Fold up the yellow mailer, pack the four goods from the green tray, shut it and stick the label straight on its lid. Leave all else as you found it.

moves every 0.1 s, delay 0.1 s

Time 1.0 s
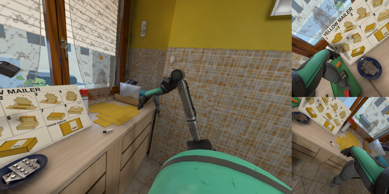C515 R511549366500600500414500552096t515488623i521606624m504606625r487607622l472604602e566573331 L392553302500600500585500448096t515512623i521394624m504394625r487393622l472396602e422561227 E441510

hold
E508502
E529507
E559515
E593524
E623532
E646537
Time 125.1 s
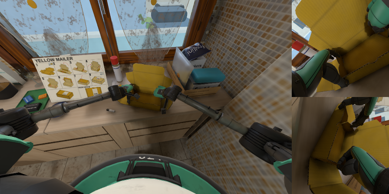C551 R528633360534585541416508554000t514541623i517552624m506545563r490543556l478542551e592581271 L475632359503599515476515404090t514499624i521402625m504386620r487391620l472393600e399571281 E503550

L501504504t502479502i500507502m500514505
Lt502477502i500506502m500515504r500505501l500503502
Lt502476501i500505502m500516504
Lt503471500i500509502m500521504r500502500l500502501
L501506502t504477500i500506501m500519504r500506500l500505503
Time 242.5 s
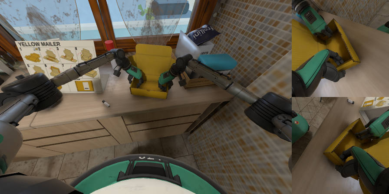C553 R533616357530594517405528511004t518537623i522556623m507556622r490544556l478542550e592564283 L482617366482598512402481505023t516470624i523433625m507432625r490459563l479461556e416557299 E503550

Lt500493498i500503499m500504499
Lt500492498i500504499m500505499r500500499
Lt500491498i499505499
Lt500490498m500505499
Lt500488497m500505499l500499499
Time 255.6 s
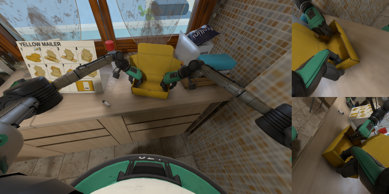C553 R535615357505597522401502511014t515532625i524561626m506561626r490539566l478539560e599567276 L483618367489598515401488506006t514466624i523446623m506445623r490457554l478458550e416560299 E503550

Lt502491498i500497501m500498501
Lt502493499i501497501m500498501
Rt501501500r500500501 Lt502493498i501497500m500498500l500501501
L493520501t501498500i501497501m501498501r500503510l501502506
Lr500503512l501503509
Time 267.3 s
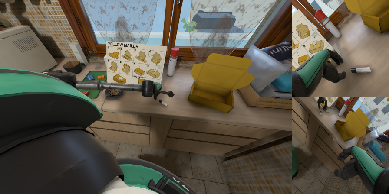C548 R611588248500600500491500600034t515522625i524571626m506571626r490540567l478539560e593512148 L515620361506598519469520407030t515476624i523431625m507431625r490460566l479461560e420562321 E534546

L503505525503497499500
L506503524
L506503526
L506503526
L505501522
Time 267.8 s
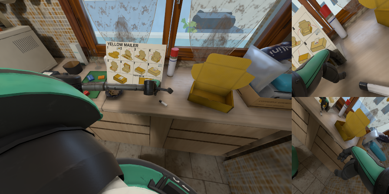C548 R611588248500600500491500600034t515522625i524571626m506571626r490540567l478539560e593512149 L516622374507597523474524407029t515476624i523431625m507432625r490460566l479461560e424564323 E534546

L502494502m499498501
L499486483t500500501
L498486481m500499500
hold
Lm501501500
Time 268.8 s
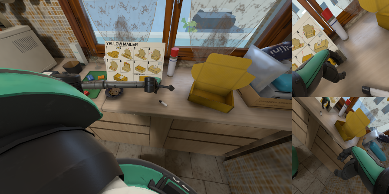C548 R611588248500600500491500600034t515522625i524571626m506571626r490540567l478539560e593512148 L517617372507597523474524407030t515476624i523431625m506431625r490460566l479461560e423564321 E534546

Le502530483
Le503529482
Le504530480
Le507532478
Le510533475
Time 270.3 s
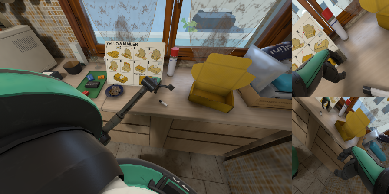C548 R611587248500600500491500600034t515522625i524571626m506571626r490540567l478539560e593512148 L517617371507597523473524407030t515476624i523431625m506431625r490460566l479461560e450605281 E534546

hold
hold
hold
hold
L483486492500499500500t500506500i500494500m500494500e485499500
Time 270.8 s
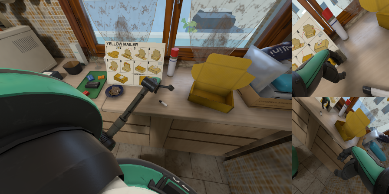C548 R611588248500600500491500600034t515522625i524571626m506571626r490540567l478539560e593512148 L517618372506597523473524407030t515476624i523431625m506431625r490460566l479461560e451605280 E534546

L465473486499498500500t500511500i500489500m500489500e473499497
L451472488498498500500t500516500i500484500m500484500
L445480494496498501500t500518500i500483500m500483500
L442488501496498501500t500514500i500486500m500486500
L441492505496497501500
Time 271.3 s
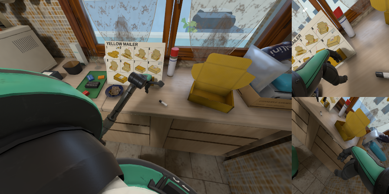C548 R611587248500600500491500600034t515522625i524571626m506571626r490540567l478539560e593512148 L497607368505598520476521405066t515494624i523412626m506412625r490460566l479461560e437604278 E534546

L441494507496497501500
L441495508496497501500
L441496509496497501500
L441497509497497501500
L442497509497497501500
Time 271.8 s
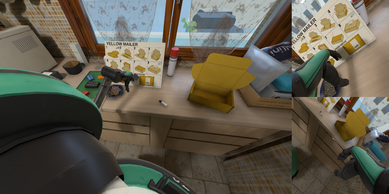C548 R611587248500600500491500600034t515522625i524571626m506571626r490540567l478539560e593512148 L467605372504599514481514403077t515499624i523407626m506407625r490460566l479461560e425600275 E534546

L442497509496497501500
L442497509496497501500
L442498509497497501500
L442498511497497501500
L442499513497497501500
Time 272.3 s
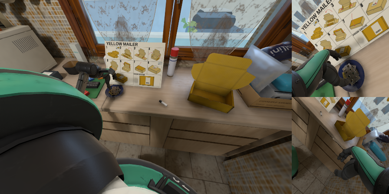C548 R611588248500600500491500600034t515522625i524571626m506571626r490540567l478539560e593512148 L437604376502600508486509401077t515499624i523407626m506407625r490460566l479461560e417596276 E534546

L443502516496497501500
L444504519497497501500
L445505522497497501500
L446508524497497501500
L448509526498498501500
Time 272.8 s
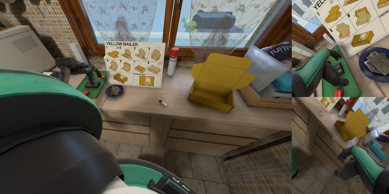C548 R611587248500600500491500600034t515522625i524571626m506571626r490540567l478539560e593512148 L409606386501600502490502401077t515499624i523407626m506407625r490460566l479461560e411588285 E534546

L452509525499499501500
L469506516
L488503506500499501500
hold
hold
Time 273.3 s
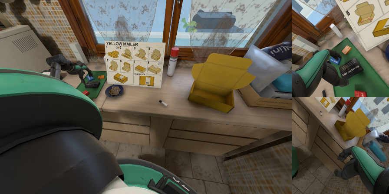C548 R611587248500600500491500600034t515522625i524571626m506571626r490540567l478539560e593512148 L393609394501600500492500400077t515499624i523407626m506407625r490460566l479461560e408583292 E534546

hold
L505506500
L509513499
L509522499
L504526500
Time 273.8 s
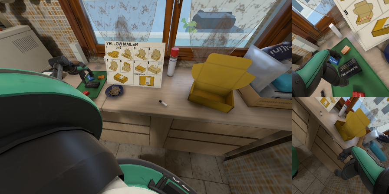C548 R611587248500600500491500600034t515522625i524571626m506571626r490540567l478539560e593512148 L395612393500600500492500400077t515499624i523407626m506407625r490460566l479461560e410585290 E534546

L501525500
L500519500
L500510500
hold
hold
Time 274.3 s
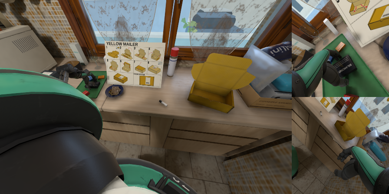C548 R611587248500600500491500600034t515522625i524571626m506571626r490540567l478539560e593512148 L396622393500600500492500400077t515499624i523407626m506407625r490460566l479461560e411587289 E534546

Lt500496500i500502500m500503500
Lt500490500i500508500m500508500
Lt500487500i500511500m500512500
Lt500488500i500511500m500512500
Lt500496500i500505500m500505500
L500500500t500501500i501500500m500501500
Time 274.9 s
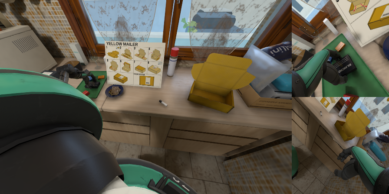C548 R611587248500600500491500600034t515522625i524571626m506571626r490540567l478539560e593512148 L396622393500600500492500400055t515488624i523417626m506418626r490460566l479461560e411587289 E534546

Lt501494500i500502500m500503499l500500499
Lt501487499i500505500m500506499r500500497l500500497
L500499500t501482498i499508499m500508498
L500494500i499508499r500500497
L502487499t501482498i499510499m500510498r500500497l501499498
L512475493l501499498
L525467486r500500497l501499498
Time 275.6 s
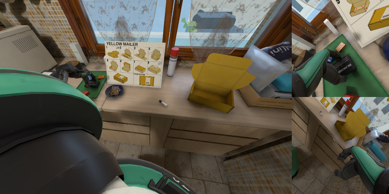C548 R611587248500600500491500600034t515522625i524571626m506571626r490540567l478539560e593512148 L396619393500600500492500400053t515487624i524419625m506419625r490460562l479460556e411587289 E534546

L539468478500501500500r500500497l500500498
L547475475499502500500
L552482475499503500500r500499497l500500498
L554486478499504500500
L556490482499504499500
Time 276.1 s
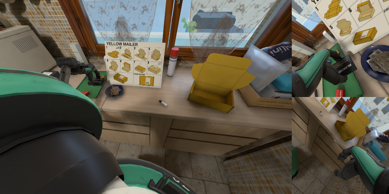C548 R611588248500600500491500600034t515522625i524571626m506571626r490540567l478539560e593512148 L417605382499600501489500401053t515487624i524419625m507419625r490460558l479460553e413592281 E534546

L558492485499504499500t500482497r500499499l500499499
L559494488500504499500
L559496490500505500500
L559497491500505500500r499499499l500499499
L559498492499504499500
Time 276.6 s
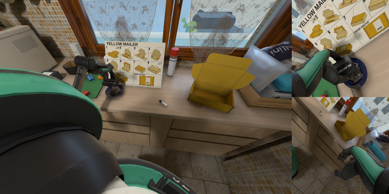C548 R611587248500600500491500600034t515522625i524571626m506571626r490540567l478539560e593512148 L446602375499600500482500402053t514487624i524419625m507419625r490459557l478459552e418594282 E534546

L559498493499504499500
L559498493500504499500
L559498493500504500500
L559498493500504500500
L558498493500504499500
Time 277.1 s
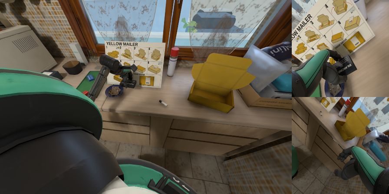C548 R611587248500600500491500600034t515522625i524571626m506571626r490540567l478539560e593512148 L476602371499600500476500403053t514487624i524419625m507419625r490458556l478458551e426595291 E534546

L558498492500504499500
L559499492500504499500
L559499493500504500500
L559499494500504499500
L559499495500504499500
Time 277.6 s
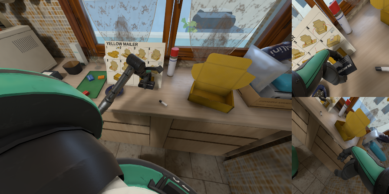C548 R611587248500600500491500600034t515522625i524571626m506571626r490540567l478539560e593512148 L506601367499600500469499405053t514487624i524419625m507419625r490458556l478458551e443596300 E534546

L559500495500504499500
L559500495500504500500t502482497i500508499r500499500
L559500495500504499500
L559500496501504499500
L559500496501504499500
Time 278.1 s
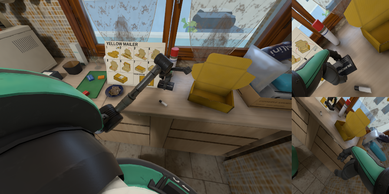C548 R611588248500600500491500600034t515522625i524571626m506571626r490540567l478539560e593512148 L536601364500600499463499407053t515487624i524419625m507419625r490457556l478458551e464593305 E534546

L559500495500504499500e533481514
L559501495500504499500e527473521
L558501497500504500500e526467523
L558501496500504499500e532466518
L559501496500504499500e539468507
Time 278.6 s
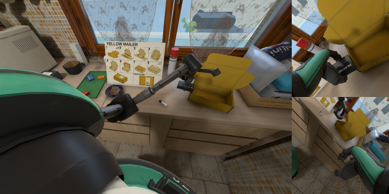C548 R611588248500600500491500600034t515522625i524571626m506571626r490540567l478539560e593512148 L566602362499600500456499410053t515487624i524419625m507419625r490457556l478458551e481579314 E534546

L559501496
L556500496e547468490
L536500497e530477493
L514500499
hold
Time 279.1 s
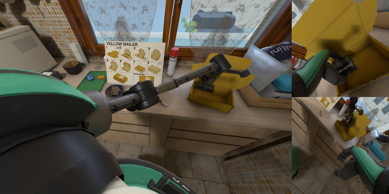C548 R611588248500600500491500600034t515522625i524571626m506571626r490540567l478539560e592512148 L590602360499600500454499411053t515487624i524419625m507419625r490457556l478458551e498566312 E534546

hold
L499500500500501499500
hold
hold
L501515499e498500502
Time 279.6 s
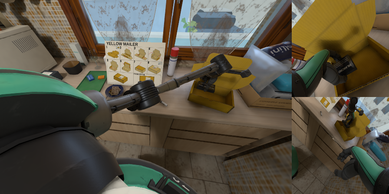C548 R611587248500600500491500600034t515522625i524571626m506571626r490540567l478539560e593512148 L590603360500600500453500412053t515487624i524419625m507419625r490457556l478458551e498567311 E534546

L501531499e498503500
L500541499e499506497
L501539499e500504497
L501530499e500500499
L500519500t501486499i499506500m499507499e501499501
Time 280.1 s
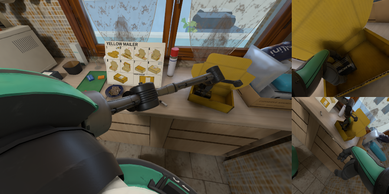C548 R611588248500600500491500600034t515522625i524571626m506571626r490540567l478539560e593512148 L591619360500600500453500412053t515487624i524419625m507419625r490457556l478458551e498568311 E534546

L500508500t500495500i500502500m500502500
L499503500t500501500i500499500m500499500
Lt500501500i500499500
Lt500502500i500498500m500498500
Lt500502500i500498500m500498500
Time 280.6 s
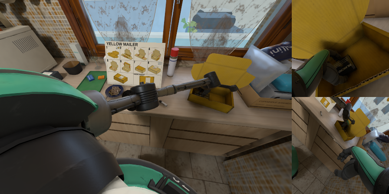C548 R611588248500600500491500600034t515522625i524571626m506571626r490540567l478539560e593512148 L591622360500600500453500412056t515489624i524417625m507417625r490457556l478458551e498568311 E534546

Lt500505500i500495500m500495500r500501501l500501501
Lt500505500i500497500m500494500r500501502l500500503
L500500500t500503500m500494500r500502506l500501504
Lr500501504l501502506
Lr500503504
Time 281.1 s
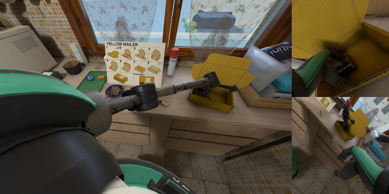C548 R611588248500600500491500600034t515522625i524571626m506571626r490540567l478539560e593512148 L591622360500600500453500412066t515494624i524413625m507411625r490459561l478459555e498568311 E534546

Lr500502503l501501502
Lm499499500r500501503l500500502
Lm499500500
hold
Lm500501501r500499501l501500501
L500490500r500499501
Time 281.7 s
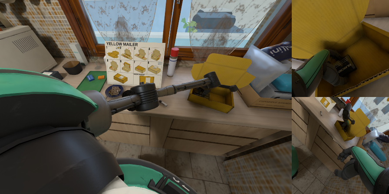C548 R611588248500600500491500600034t515522625i524571626m506571626r490540567l478539560e593512148 L591622360500600500453500412066t515494624i524413625m506411625r490461564l478460559e498568311 E534546

L500473500r500499501
L500459500m500502500r500500501
L499454500r500500501l500501500
L488460500t500506500i499494500m500496499
L467473500500499500500t500510500i499489500m500490499
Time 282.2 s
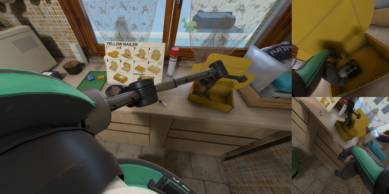C548 R611588248500600500491500600034t515522625i524571626m506571626r490540567l478539560e593512148 L590605360501600500453501412067t515494624i524412625m506412626r490460566l479461560e495565315 E534546

L448487502500496500500e451517520
L439495504499493500500m500494500e446518517
L438499505499491500500t500502500e447516512
L439501504499491499500e448514507
L440501504499491499500e449511504
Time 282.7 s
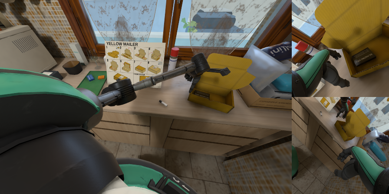C548 R611588248500600500490500600034t515522625i524571626m506571626r490540567l478539560e593512148 L562601361502600501463502407086t515504624i523403625m506402625r490460566l479461560e469573322 E534546

L440501505499491500500e449507502
L440502505499490500500
L439501505500490500500
L439501505500490500500
L439501505499491499500
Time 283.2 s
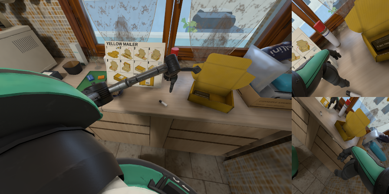C548 R611588248500600500491500600034t515522625i524571626m506571626r490540567l478539560e593512148 L532601364504600502479502402086t515504624i523403625m506402625r490460566l479461560e443575322 E534546

L440501506499491499500
L440501506499490499500e447483489
L440502506500490500500
L440502507500490500500
L440502507500491500500
